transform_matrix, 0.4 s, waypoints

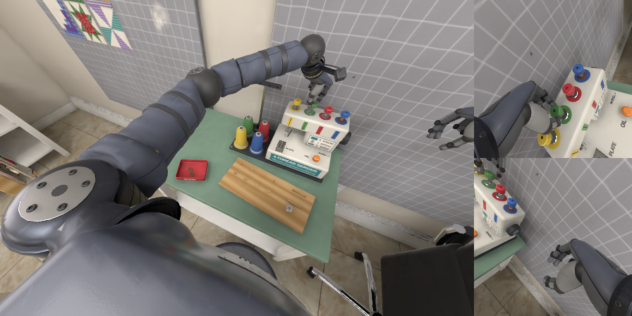R 678 -301 287, -1 0 -100, 91 40 -1, 28, tips 15 25 125, 24 68 126, 6 68 126, -10 40 66, -22 39 60. L 721 62 251, 0 0 -100, -89 46 0, 11, tips 16 -29 124, 16 -65 126, 6 -45 63, -10 -43 56, -22 -42 51. Base. Head 32 54. Camera 112 38 627, 50 30 -81, 52 -85 0
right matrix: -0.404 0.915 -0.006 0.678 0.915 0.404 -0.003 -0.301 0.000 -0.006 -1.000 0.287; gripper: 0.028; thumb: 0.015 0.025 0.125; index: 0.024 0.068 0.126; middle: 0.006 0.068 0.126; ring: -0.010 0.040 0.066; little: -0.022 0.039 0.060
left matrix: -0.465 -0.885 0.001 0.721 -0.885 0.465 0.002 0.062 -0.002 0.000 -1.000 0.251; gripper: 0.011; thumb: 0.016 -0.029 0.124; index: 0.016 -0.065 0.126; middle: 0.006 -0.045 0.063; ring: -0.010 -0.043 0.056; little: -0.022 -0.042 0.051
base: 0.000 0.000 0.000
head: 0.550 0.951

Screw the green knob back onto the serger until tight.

right little: -0.021 0.039 0.060
left matrix: -0.472 -0.882 0.001 0.720 -0.882 0.472 0.001 0.062 -0.001 0.000 -1.000 0.251; gripper: 0.000; thumb: 0.015 -0.044 0.120; index: 0.017 -0.049 0.121; ring: -0.011 -0.044 0.056
head: 0.548 0.950
